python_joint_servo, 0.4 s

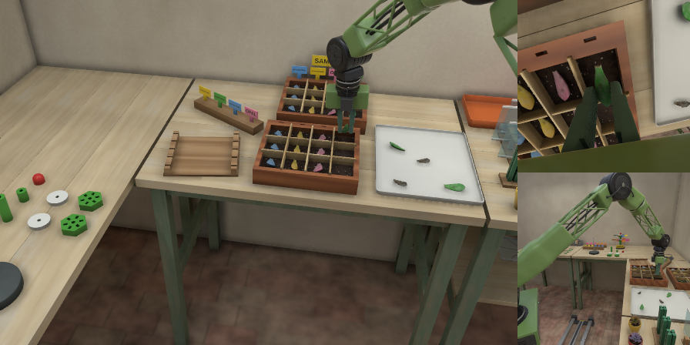R joints -4 48 87 -4 48 41, 951 48 73, -4 -5 -100, -57 -82 7, 19. Torso joints 622. Base. Camera -31 787 831, 72 -35 -60, -43 -90 1
arm.servo_j([-0.067, 0.843, 1.515, -0.065, 0.831, 0.724])
arm.gripper.move(0.019)
torso.move(0.622)
base.move(0.000, 0.000, 0.000)

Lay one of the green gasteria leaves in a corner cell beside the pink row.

arm.servo_j([-0.068, 0.860, 1.531, -0.074, 0.788, 0.706])
arm.gripper.move(0.018)
